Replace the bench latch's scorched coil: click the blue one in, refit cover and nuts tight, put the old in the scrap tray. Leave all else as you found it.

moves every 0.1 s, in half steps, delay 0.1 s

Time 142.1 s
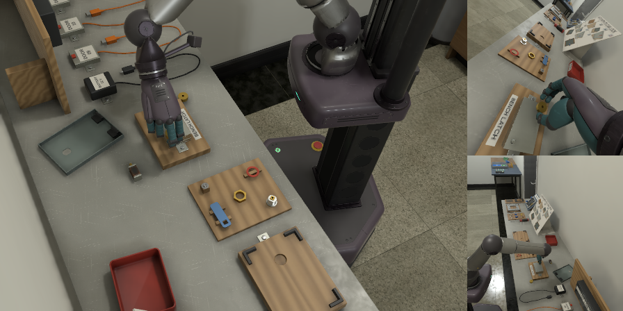C553 R478736441500600500547500411029t515525624i523569626m506569625r490540566l478539560e520648521

R502504505503362499500
R502504505504362500500t500504500i500494500m500495500
R501502503504364501500
R502500501504372501500t500504500i500494499m500495500
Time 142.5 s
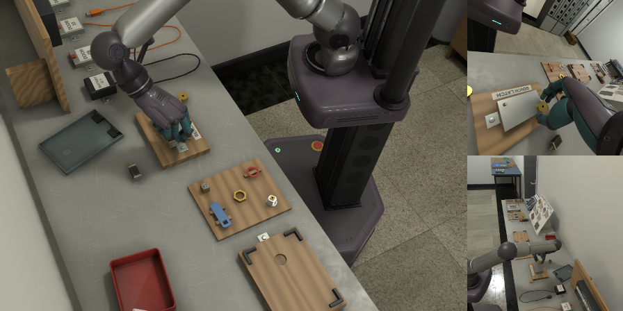C553 R478736442500600499597500474028t515525624i523568626m506568625r490540566l478539560e506662510

R502500501504408501500t500503501i500497500m500496500
Rt500503500i500499500
Ri500498499m500499499
R501500503502496501500t500508497i500495498m500497498r500500498l501500498
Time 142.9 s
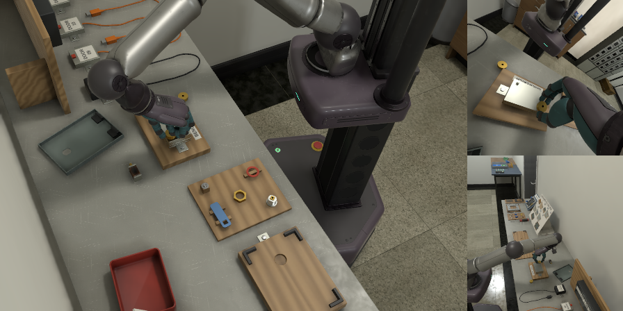C553 R478736441500600499594500533020t515528625i523563626m506563626r490540566l478539560e503668499

Rt501513496i499493498m500494498r500500497
Rm500494498l501500497
R503498503500524500500t501513496i499493498m500493498r500500497
R503498503500568500500r500500497l501500497
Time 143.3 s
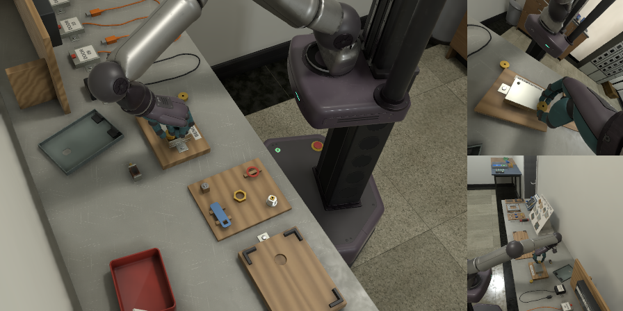C553 R478736442500600500594500534017t515530624i524562625m506562625r490540563l479539558e503668499

R501498503500608500500
R501498503500628500500r500500497l500500498
R501498503500636500500l500500498
R501498503500638500500
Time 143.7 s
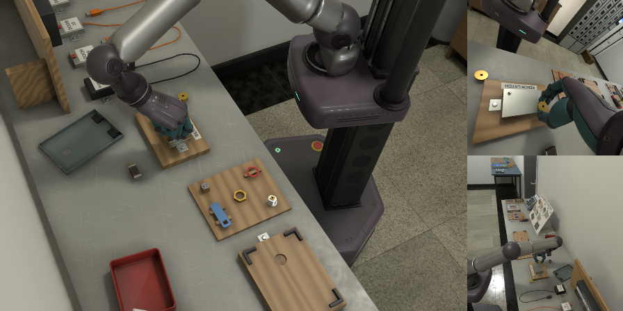C553 R478736442500600500599500484017t515530624i524561625m507562625r490540560l479539555e505664508

R501498503498638499500r500501498l500501498
R501498503498638499500
R501498503497638501500
R501498503499638502500t502514496r500501499l500501499
